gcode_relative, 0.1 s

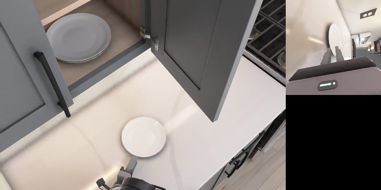R 542 10 53, 47 -78 -42, 22 -36 91, 18. Camera 141 265 1296, 43 -34 -84, -64 -76 -2

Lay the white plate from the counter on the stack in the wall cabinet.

G91 G1 X6.0 Y-6.8 Z-8.3
